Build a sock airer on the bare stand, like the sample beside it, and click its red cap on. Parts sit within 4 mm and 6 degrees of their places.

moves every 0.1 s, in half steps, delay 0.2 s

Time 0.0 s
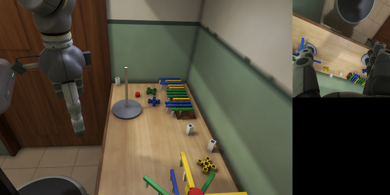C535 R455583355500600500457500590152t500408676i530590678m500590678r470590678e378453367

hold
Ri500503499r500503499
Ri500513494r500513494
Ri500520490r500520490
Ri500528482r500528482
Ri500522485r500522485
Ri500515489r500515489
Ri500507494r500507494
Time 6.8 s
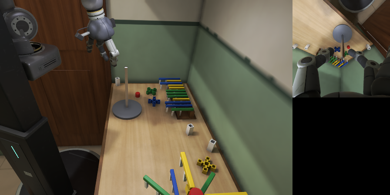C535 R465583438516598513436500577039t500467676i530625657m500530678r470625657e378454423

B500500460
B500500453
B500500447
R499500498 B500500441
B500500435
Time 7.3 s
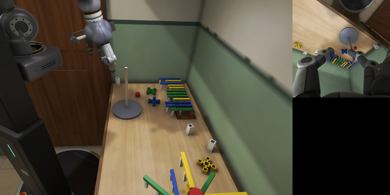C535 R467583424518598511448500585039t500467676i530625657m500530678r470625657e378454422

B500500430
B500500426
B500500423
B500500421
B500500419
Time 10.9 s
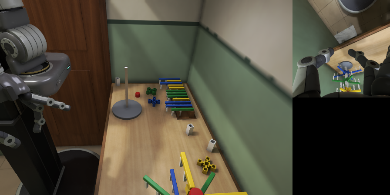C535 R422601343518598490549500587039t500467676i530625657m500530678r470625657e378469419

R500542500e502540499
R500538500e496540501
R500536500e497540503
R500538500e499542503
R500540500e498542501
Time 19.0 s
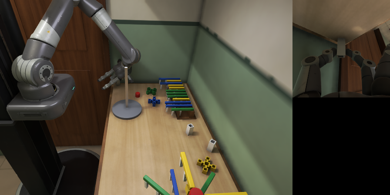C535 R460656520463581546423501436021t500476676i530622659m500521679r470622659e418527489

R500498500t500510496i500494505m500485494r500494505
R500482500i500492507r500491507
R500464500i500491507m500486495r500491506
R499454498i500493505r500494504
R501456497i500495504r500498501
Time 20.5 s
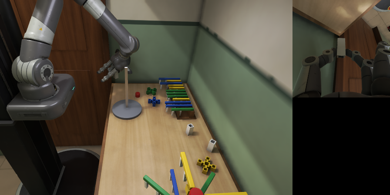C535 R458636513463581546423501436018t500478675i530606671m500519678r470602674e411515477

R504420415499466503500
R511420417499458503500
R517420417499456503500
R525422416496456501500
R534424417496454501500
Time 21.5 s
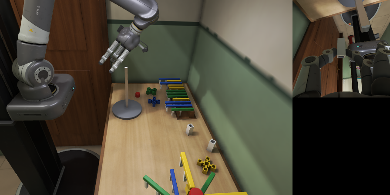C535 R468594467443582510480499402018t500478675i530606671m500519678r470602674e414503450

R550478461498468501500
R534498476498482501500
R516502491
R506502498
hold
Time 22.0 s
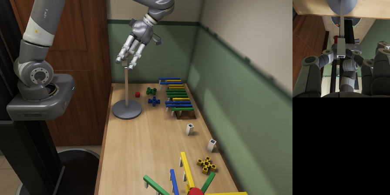C535 R481586456442581493508498400018t500478675i530606671m500519678r470602674e425507451

hold
hold
R502504499500498500500
R506506498
R506508500
R504510501
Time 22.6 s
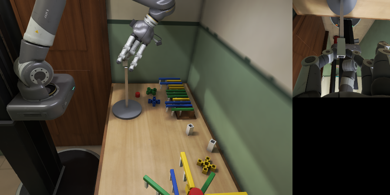C535 R482586456442581493509498400018t500478675i530606671m500519678r470602674e426508452

R502512499
R501512497
R499510498
R500510500e499504511
hold
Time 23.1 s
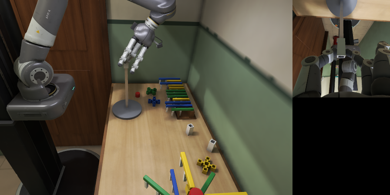C535 R483589455442581492510498400018t500478675i530606671m500519678r470602674e427509453

hold
hold
hold
hold
R500522500
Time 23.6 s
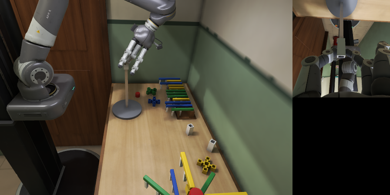C535 R483590455442581493509498400018t500478675i530606671m500519678r470602674e427509454

R500546500
R500564500
R500574500
R500578500
R500578500
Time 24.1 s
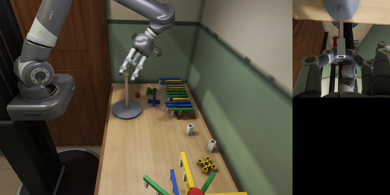C535 R483601455442581492510498400018t500478675i530606671m500519678r470602674e429511457

R500578500
R500578500499502498500
R500578500
R500578500
R500578500
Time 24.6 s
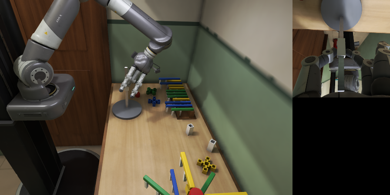C535 R483623456441581493509497400018t500478675i530606671m500519678r470602674e436518464

R500578500e524538530
R500576500
R500568500
R502548499
R502528499
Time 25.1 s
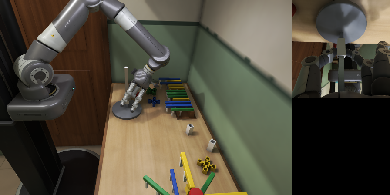C535 R483645456441581492509497400018t500478675i530606671m500519678r470602674e444529471

R500512500
hold
hold
R500500500500500500500
hold
hold
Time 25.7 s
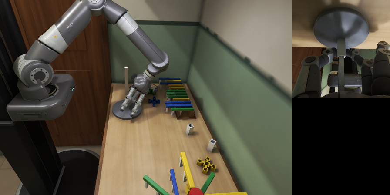C535 R483650456442581493509497400018t500478675i530606671m500519678r470602674e447533473

hold
Rt500505498i500501499m500491497r500503498
Rt500501500i500501500m500498500r500501500
Rt500499500m500501500
Rt500498500i500502499m500503500
Rt500496500m500503500
Rt500493500i500504498m500507500r500504498
Rt500493500i500510493m500507500r500513492
Rt500495500i500513490
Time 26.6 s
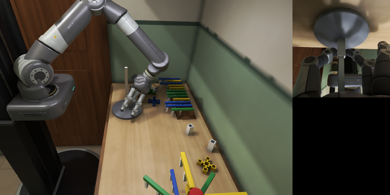C535 R483651456442581493509497400023t500476675i530607671m500522678r470603674e447533473

Ri500510492r500515489
Ri500505496r500510492
Ri500505496r500509492
Rr500505496
R504494501i500505496r500505496
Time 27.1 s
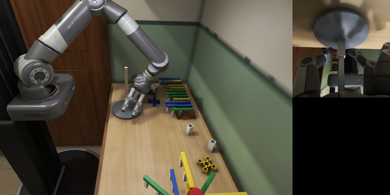C535 R483651456442581493509497400036t500469676i530616664m500529678r470617663e447533473

R515480501i500505495r500505496
R521470501r500504496
R524468503i500504496
R520474502r500503498
Rr500503497
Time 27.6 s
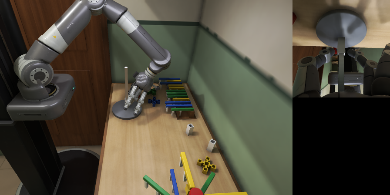C535 R486647456442581493509497400036t500469676i530621661m500529678r470623659e447532472

R502498499
hold
R500500500i500505496
R505498503499500498500t500493500m500507500
R521492506501502496500t500485500m500516500
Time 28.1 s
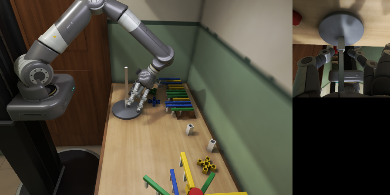C535 R488643456442581493509497400036t500469676i530621660m500529678r470624657e447531471

R542490514501504489500t500477500i500501499m500523500
R564498528501506479500t500480500m500519500
R579508542502510468500t500487500
R586518550503512463500
R586530550505510463500
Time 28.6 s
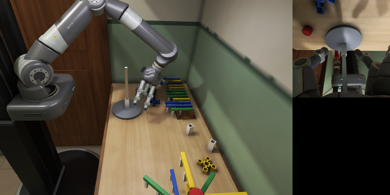C535 R500643461452587495505497400079t500448676i530625657m500551678r470624657e448532471

R576540547503510463500
R558544538502510468500
R535540524501506479500
R518530509500504487500
R505514503
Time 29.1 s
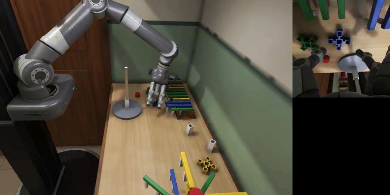C535 R520652473479598500495499400085t500445676i530625657m500553678r470624657e447537477

R499504503501500497500
R500500500
hold
hold
R500512500
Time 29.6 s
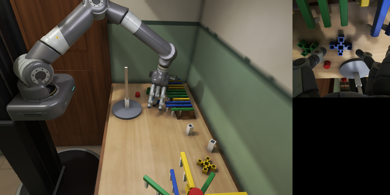C535 R521655474483599500494500400085t500445676i530625657m500553678r470624657e447538478

R502526499502502499500
R502530499e507518510
R500526500e506518511
R498516501e504510505
Re502502499
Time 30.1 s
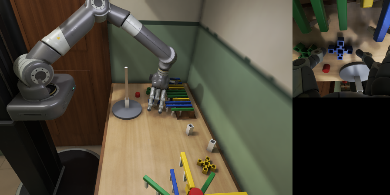C535 R521660474483599501493500400085t500445676i530625657m500553678r470624657e449541479

hold
hold
Rt500504500m500496500
Rt500511500m500489500
Rt500503500i500498501m500495500r500499501
Rt500502500i500499500r500501500
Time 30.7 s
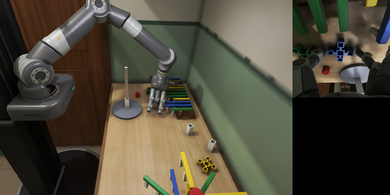C535 R521662474483599501494500400084t500445676i530625657m500553678r470624657e449542480

Rt500505500m500496500
Rt500505500i500502499m500495500
hold
Rt500502500i500499501
Rt500506499i500495504m500490498r500497502
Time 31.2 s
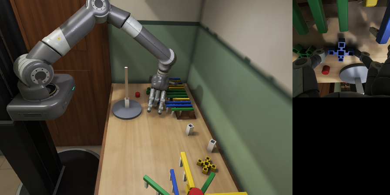C535 R521662474483599501494500400070t500452676i530625657m500546678r470624657e449542480

Rt500510498i500492507m500484497r500493506
R500496500i500492506r500490508
R500480500t500511499i500493505m500484498r500492506
R500462500i500494504r500494504
R500454500r500497502
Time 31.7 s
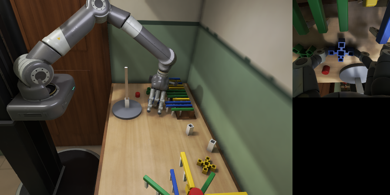C535 R521661474483599501494500400068t500453676i530615665m500544678r470616665e449542480

R500456500i500501499
R500476500
R500492500
hold
hold
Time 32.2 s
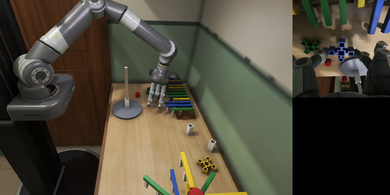C535 R521652474483599502494501400068t500454676i530603673m500545678r470606672e446536478

R499480498
R497456497500498500500
R487426494
R478406490500496500500
R468394487500494500500
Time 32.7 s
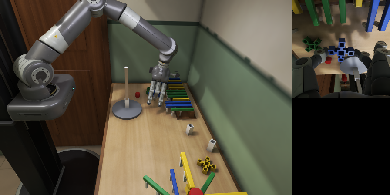C535 R521647473483599501494500400068t500454676i530603674m500545678r470605672e444534477

R463392483499494503500
R455392479499494503500
R451396478
R446398475501496502500e435446456
R440404471501494502500
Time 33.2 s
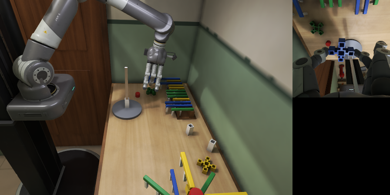C535 R512619469484599501499500400068t500454676i530603674m500545678r470605672e430517468

R431410468499492503500
R426418465499494503500
R423440464499494503500
R424466466499494503500
R443494474499494503500
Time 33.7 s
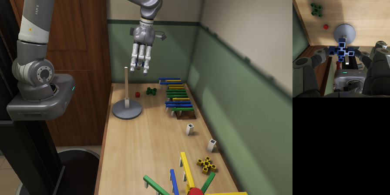C535 R495594461484599500503501400068t500454676i530603674m500545678r470606672e410502450

R468514485
R486516496
hold
R497500499
hold
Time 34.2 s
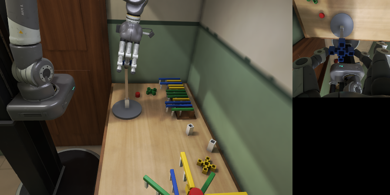C535 R482592456484599499507500400068t500454676i530603674m500545678r470606672e401497433

hold
R500504500
R497508499
R497512499
R500512500
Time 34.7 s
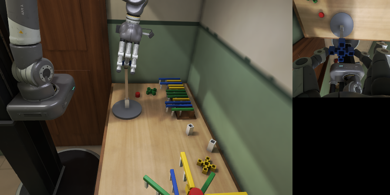C535 R482592456483599499507500400068t500454676i530603674m500545678r470606672e401497433

R500510500
R500510500
R499510498
R500508500
R500504500
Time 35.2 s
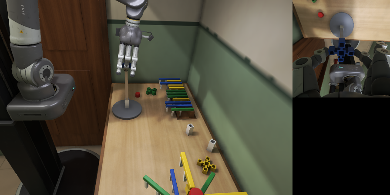C535 R482595455483599499507500400068t500454676i530603674m500545678r470606672e402498434

hold
hold
R502518499499500504500
R504538499499500511500
R504550501498500520500
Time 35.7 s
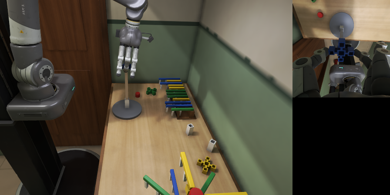C535 R482596455483599499507500400068t500453676i530603674m500544678r470606672e402498435

R504554501498500526500
R506560500498500532500
R506566500499500536500e599558571
R506572500498502532500e593558548
R504572499499502523500e575552537
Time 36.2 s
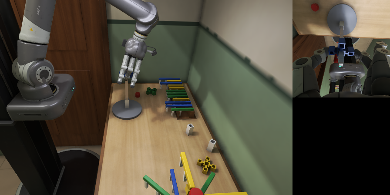C535 R482609455464593497507500400068t500453676i530603674m500544678r470606672e417506455

R502572499500500513500
R500576500
R499576498
R499570498
R500554500
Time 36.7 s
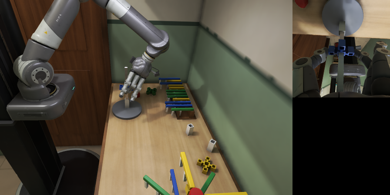C535 R483630456446584497507500400068t500453676i530603674m500544678r470606672e436520466

R500534500
R499516498
hold
hold
hold
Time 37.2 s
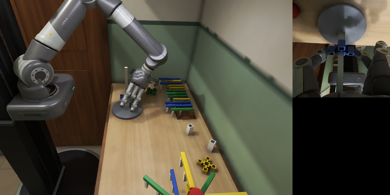C535 R483643455447584497507501400068t500453676i530603674m500544678r470606672e441526470

Rt500507499i500503498m500489499r500501499
Rt500502500i500501499m500497500r500501500
Rt500499500i500501500m500501500
Rt500498500m500502500r500502499
Rt500497500m500503500
Rt500495500i500504497m500505500r500502499
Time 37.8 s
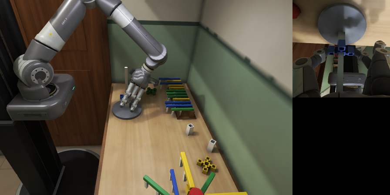C535 R483643455447585497507500400070t500452676i530600675m500545678r470605672e441525470

Rt500492500i500513492m500507500r500510493
Rt500494500i500517488r500513490
hold
Ri500511491r500509492
Ri500506494r500509492
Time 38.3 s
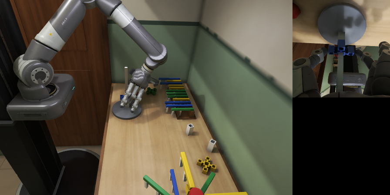C535 R483643455447585497507500400083t500445676i530612667m500552678r470614666e441525470

Ri500505496r500508493
R503494501
R511480501r500506495
R519470500r500503497
R523466501r500505496
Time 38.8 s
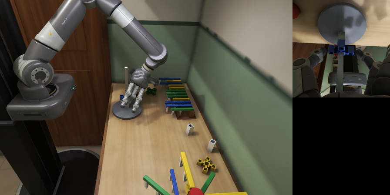C535 R483642455447585497507500400085t500444676i530624657m500553678r470619662e441525470

R519472500
R511484501
hold
hold
R519496494t500501500m500499500
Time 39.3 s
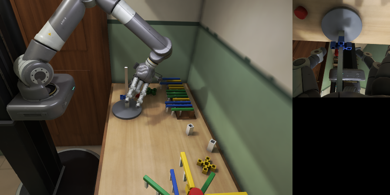C535 R488635456447585497507500400085t500444676i530624657m500553678r470624657e441524468

R543490484t500510500m500490500
R572494468500502500500t500512500m500488500
R592498453500506500500t500512500m500488500
R603504441499522498500t500512500m500488500
R605508435501542497500t500512500m500488500
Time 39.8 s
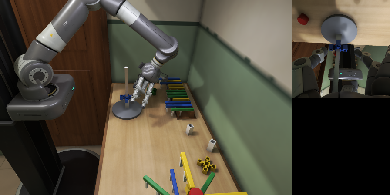C535 R497633452447585497506500400072t500450676i530624657m500546678r470624657e447528466

R604510431501554496500t500512500m500489500
R604512431501560496500t500504499i500499501m500495499r500499500
R602514431499562496500t500503500i500500499m500497500r500500499
R601518429498564494500t500503499i500499500m500496499r500500499
R600520432498564494500t500507499i500497503m500491498r500497503
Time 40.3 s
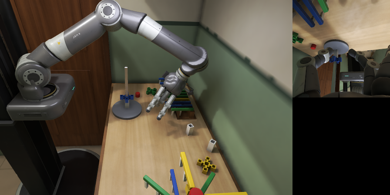C535 R525635436451586516469500405042t500465676i530624657m500531678r470624658e469545450

R598522433498566494500t500502500i500501499m500498500r500501500
R594526434498568494500t500505499i500498502m500494499r500499501
R586530441498564494500t500499500i500501499m500504501r500502498
R560532459499546496500i500505496r500501499
R535530478499526496500i500505496
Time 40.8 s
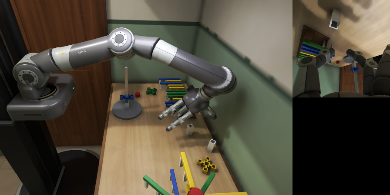C535 R553641418470587538420499440032t500469675i530621660m500525677r470624658e483566427

R518518490499512496500i500503497
hold
Ri500501499
Ri500503497
R501500502500502500500i500504496
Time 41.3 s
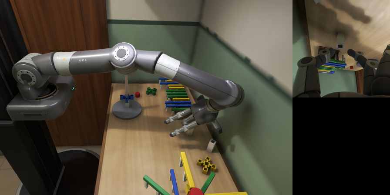C535 R562647411481588543408500460036t500469675i530622659m500528678r470625657e485574419

R503510501502506499500
R503520501502508499500e500506513
R500526500500506500500e502510512
R500526500i500504496e502514508
R501524502e501514504
